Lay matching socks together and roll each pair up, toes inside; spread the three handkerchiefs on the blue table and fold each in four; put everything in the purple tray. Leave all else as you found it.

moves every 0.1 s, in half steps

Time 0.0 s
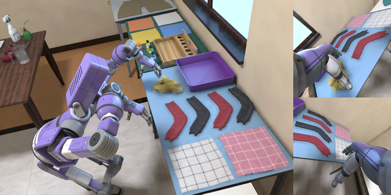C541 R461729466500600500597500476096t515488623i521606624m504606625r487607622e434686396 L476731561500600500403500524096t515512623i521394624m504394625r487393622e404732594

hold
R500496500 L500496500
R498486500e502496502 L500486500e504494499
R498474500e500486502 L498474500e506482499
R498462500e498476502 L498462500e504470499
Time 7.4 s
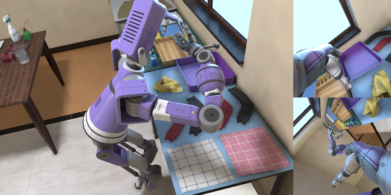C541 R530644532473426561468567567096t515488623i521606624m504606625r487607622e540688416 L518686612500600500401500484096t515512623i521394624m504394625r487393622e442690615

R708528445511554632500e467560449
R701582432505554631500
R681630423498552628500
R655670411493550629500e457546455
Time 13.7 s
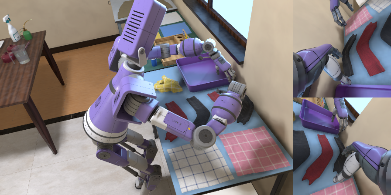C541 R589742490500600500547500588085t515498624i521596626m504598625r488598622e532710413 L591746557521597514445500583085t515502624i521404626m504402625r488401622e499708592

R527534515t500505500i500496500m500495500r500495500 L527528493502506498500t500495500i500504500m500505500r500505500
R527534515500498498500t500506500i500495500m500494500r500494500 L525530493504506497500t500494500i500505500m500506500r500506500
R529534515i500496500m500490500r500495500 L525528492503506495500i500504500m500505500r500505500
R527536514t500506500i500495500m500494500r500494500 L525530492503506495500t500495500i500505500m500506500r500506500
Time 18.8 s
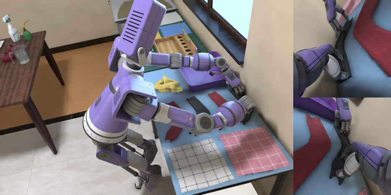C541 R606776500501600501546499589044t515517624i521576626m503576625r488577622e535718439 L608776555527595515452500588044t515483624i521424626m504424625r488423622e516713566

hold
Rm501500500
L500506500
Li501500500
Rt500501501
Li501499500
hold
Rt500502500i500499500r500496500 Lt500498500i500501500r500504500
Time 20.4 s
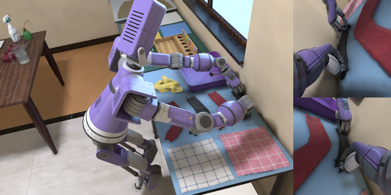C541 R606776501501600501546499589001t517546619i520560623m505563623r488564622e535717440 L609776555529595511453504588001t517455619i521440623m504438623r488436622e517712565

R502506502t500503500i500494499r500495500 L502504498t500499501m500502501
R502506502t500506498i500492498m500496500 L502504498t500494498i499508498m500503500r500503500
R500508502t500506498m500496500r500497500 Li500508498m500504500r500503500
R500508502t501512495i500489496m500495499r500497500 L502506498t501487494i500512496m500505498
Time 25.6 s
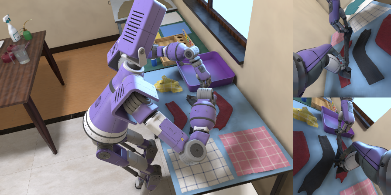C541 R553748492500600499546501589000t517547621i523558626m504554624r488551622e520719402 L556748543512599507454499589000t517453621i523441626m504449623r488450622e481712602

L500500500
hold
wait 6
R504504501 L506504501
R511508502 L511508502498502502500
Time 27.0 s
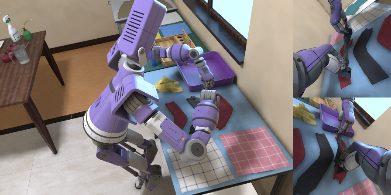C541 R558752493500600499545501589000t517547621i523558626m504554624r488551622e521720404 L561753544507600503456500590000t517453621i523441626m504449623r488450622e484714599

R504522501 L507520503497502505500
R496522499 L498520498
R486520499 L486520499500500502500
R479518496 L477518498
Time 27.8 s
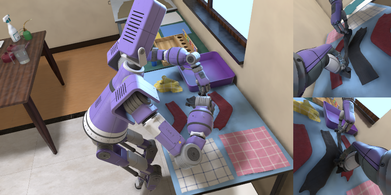C541 R551760492500600499545500589000t518547621i523558626m504554624r488551622e516723401 L554760543505600503457500590000t517453621i523441626m504449623r488450622e480716600

R475520494e485502486 L475520494
R475520496e488500488 L475518494
R477520496e486504488 L477520496
R477520496 L477522496
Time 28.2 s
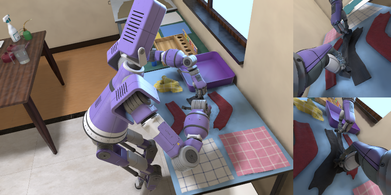C541 R546764491500600500546500589000t518547621i523558626m504554624r488551622e513724398 L549764542505600503457500590000t517453621i523441626m504449623r488450622e476717601

R477522494 L477522496498500500500
R477522494 L477522496
R479522496 L479522496e487498506
R481522497 L481522495
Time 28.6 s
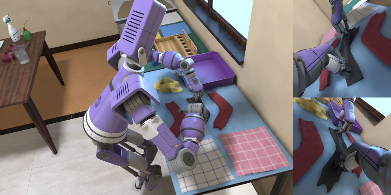C541 R541769489500600499545500589000t518547621i523558626m504554624r488551622e509726397 L544769541505600502457500590000t517453621i523441626m504449623r488450622e472718602

R481522497 L483522497
R483522497 L481522497
R487518496 L485518497
R491512497 L491510497
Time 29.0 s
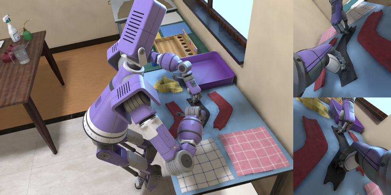C541 R538773489500600499545500589000t518547621i523558626m504554624r488551622e506727396 L541773540505600502457500590000t517453621i523441626m504449623r488450622e470718603

L498504500
L500502500
hold
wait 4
R500502498t501518491i497483493m501495498 L500500502t501482491i497519492m500503499r500499500
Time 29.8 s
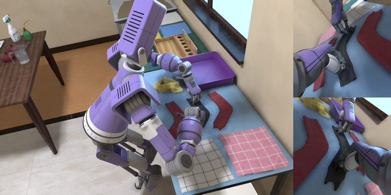C541 R537774489500600499545500589000t517547621i523558626m504554624r488551622e506727395 L541774540505600502457501590000t517453621i523441626m504449623r488450622e469718603

Rt499507497i497490496m500500499r500504500 L498502502t500493497i497511496m500499501r500496500
R497502496t498493502i498498499m500504501r500507500 L499504504t498507502i498502498m500494502r500493500
R497502496t498488503i498501499m500505501r500508500 Lt498512503i498500499m500493502r500492500
R497504496t498483504i499504500m500508502r500508500 L498502502t499517503i499497499m500489502r500492500
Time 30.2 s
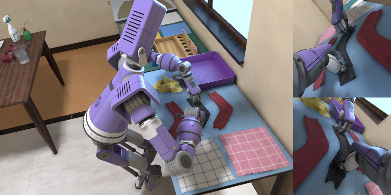C541 R537774488500600499545500589004t515539623i521558625m504558625r488558622e506727395 L540774541505600502457501590004t515461623i521442625m504443625r488443622e469718603

Rt499489502i500504500m500504501r500503500 L498502502i500498500m500495501r500496500
R500502498t500492500i500506500m500506500r500506500 L499502504t500509500i500494500m500494500r500494500
R499500496t500499500i500502500m500501500r500502500 Lt500502500i500497500m500498500r500496500
Rt500496500i500505501m500505500r500506500 L498500502t500503500i500494500m500495500r500493500
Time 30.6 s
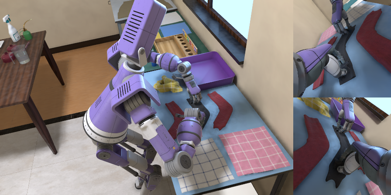C541 R537774487500600499545500589018t515530624i521563625m504563625r488564622e505727394 L540774541505600502457501590020t515471624i521436625m504436625r488436622e469718603

R498500498t500498500i500503500m500503500r500503500 L498500502m500497500r500496500
R498500498t500495500i500506500m500506500r500506500 L498500502t500505500i500495500m500495500r500495500
R497500496t500499500i500501500m500502500r500501500 L499500504t500502500i500498500m500498500r500498500
Rt500494500i500506500m500506500r500506500 Lt500505500i500495500m500495500r500495500
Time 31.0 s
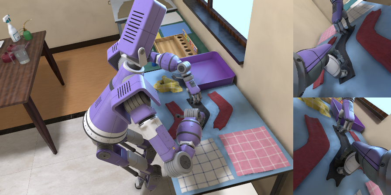C541 R537774487500600499545500589027t515526624i521568625m504568625r488569622e505727394 L540774542505600502457501590028t515475624i521432625m504432625r488431622e468718603

R500500498t500498500i500502500m500502500r500502500 L498500502t500503500i500497500m500497500r500497500
R500500498t500493500i500506500m500506500r500506500 L498500502t500506500i500494500m500494500r500494500
R499500496t500498500i500501500m500501500r500501500 L499500504t500503500i500498500m500498500r500498500
R497500496t500493500i500506500m500506500r500506500 Lt500506500i500494500m500494500r500495500
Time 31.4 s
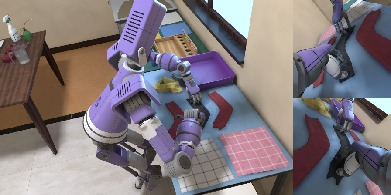C541 R536774486500600499545500589036t514521624i521572625m504572625r488573622e504726393 L540774543505600502457501590038t515479624i521427625m504427625r488426622e468717604

L498500502r500496500
R500500498
Ri500502500m500502500
hold
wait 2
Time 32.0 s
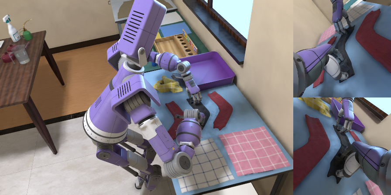C541 R536774486500600499545500589046t514516624i521577625m504577625r488577622e504726393 L539774543505600502457500590046t515483624i521422625m504423625r488422622e467717604

R500490500 L500490500
R502478500t501501500i500499500m500499500 L502478502t500499500i500501500m500501500r500501500
R506460501 L507462503502500500500
R511452502t500502500r500498500 L511452502i500502500
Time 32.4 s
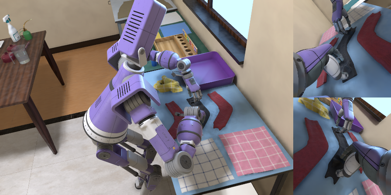C541 R537769486500600499545500589044t515517624i521576625m504576625r488577622e505725393 L540769543505600502457500590044t515483624i521423625m504423625r488423622e468716605

R517460503t500501500r500499500 L519460503
R525480504502500502500 L527478505500502500500m500501500r500501500
R538490507m500499500 L540492505498502500500t501496500i500501500
R548496510500500500500t500501500 L552496507498502500500t500499500i500500501
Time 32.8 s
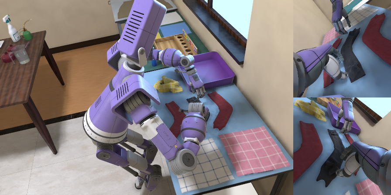C541 R543764487500600500545500589043t515518624i521576625m504576625r488576622e509723394 L546765544505600502457500591042t515481624i521425625m504424625r488424622e472715604

R559496512i500499500 L562496507498504500500t500495500i500502500m500501500
R565498513i500499500r500499500 L569498510t500501500i500499500
R567498512 L571498510500502500500i500501500
R567498512t500501500 L571498510500502500500r500501500
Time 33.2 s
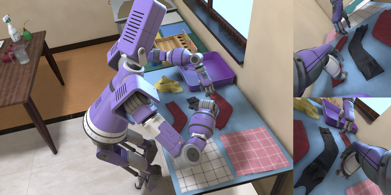C541 R556764490500600500545500589042t515518624i521575625m504575625r488576622e515723400 L561764546504600501459501591041t515481624i521425625m504425625r488424622e482718598

R563498513i500499500m500499500 L565498509498504500500
R555502511 L558502508
R546514508 L552514507500502500500
R538528507e512500520 L544528506
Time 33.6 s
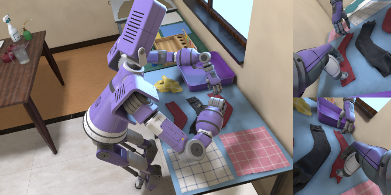C541 R567766492500600500545500589040t515519624i521574625m504574625r488575622e520723406 L572766548503600500462501592041t515481624i521426626m504425625r488425622e493718591

R527542505 L531542505
R517548503 L521548504
R506542501 L509542503
R502528502 L502526500
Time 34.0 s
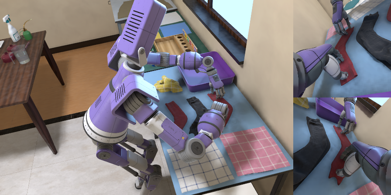C541 R570774493500600500545500589040t515519624i521574625m504574625r488575622e520725409 L576774548503600500461501592041t515481624i521426626m504425625r488425622e497720586

R500512500 L500512500
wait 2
R500500500
L500500500
R500504500 L500504500
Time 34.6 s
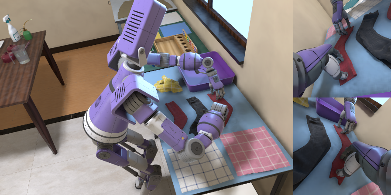C541 R570775493500600500545500589040t515519624i521574625m504574625r488575622e520725409 L576775548504600500461501592041t515481624i521426626m504425625r488425622e497721586

R500508500 L500508500
R500510500 L500510500
R500508500 L500508500
Rm500501500
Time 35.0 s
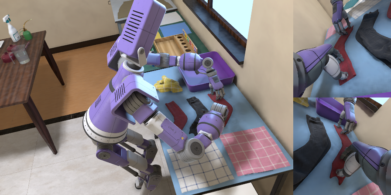C541 R570776493500600500545500589040t515519624i521574625m504574625r488575622e520726409 L576776548504600500461502592041t515481624i521426626m504425625r488425622e497721585

Rt500503500i500498500m500498500r500497500 Lt500498500i500502500m500503500r500503500
Rt500507499i500497500r500494500 L500508500t500495500i500503500m500501500r500506500
R500508500t501515497i500492499m500496499r500494500 Lt501486498i500508498m500504499r500506500
R500506502t502525493i500486497m500493498r500495500 L502506498t502475494i499514497m500506498r500505500
R500506502t503527491i500484496m500491498r500496500 Lt503471490i499518495m500509497r500503500
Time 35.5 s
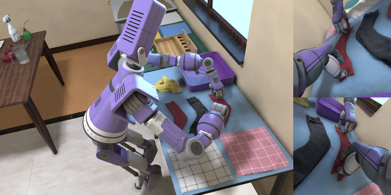C541 R571776493500600500545500589021t516532622i521567624m504570624r488569622e520726410 L576776548504600500461501592023t515469622i521433624m504429624r488431622e497721585

Rt502521492i500486496m500492498r500496500 L502504498t502478492i500515496m501509498r500504500
R500504502t501512496i500490497m500493499r500495500 L500504498t501487495i500511497m501508499r500505500
R500504502m500494500r500495500 L500504498t501492498i500509498r500505500
R502504502t501509497i499490497m500495500r500495500 L502504498t501491497i499511497m500505499r500505500
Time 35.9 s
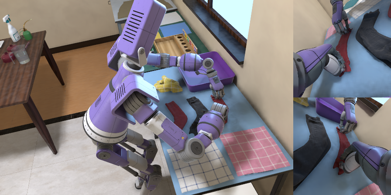C541 R571776494500600500545500589000t517546618i521560623m504562622r488565622e520726410 L577777548504600500461501592000t517454618i521441623m505438622r488435622e497721585

R502506502t501510496i499489497m500495499r500496500 L502506498t501490497i499512497m500504500r500505500
R503506504t501512496i499488497m500495499r500496500 L502506498t501489496i500513496m500505500r500504500
Rt501513495i499487496m500495499 L502506498t502487495i500514496r500504500
R502506502t501514494i499486496m500495499r500497500 Lt502486494i500515495m500505499r500504500
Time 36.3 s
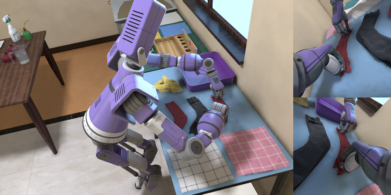C541 R571776494500600500545499589000t517546620i521559624m504559623r488559622e520726411 L577776547504600500461502592000t517454619i521441624m505443623r488441622e497721584

R502506502t502515493i500485495m500494498r500497500 L500508498t501485493i499516494m500505498
R502506502t502516493 L499508496t501484493i499516494r500503500
R502506502i500485494m501494498r500498500 L501506496i499517494m500504499
R500506502t501517492i498484494m501494498r500498500 Lt501483492
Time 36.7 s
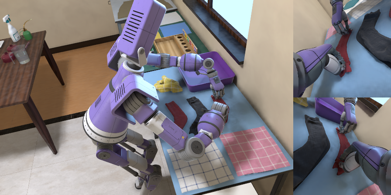C541 R571776495500600500545500589000t517545620i522559625m504557623r488556622e520726411 L577776546504600500461502592000t517454620i521442625m505445622r488445622e498721584

R500506502t501518492i498484494 Li498518493m500504499r500502500
Rm500494498 Lt501482492m500504499
Ri499483493r500499500 L500506498t501481491r500502500
Rt502519491i499482493m500494498r500498500 Li500519492m500504498
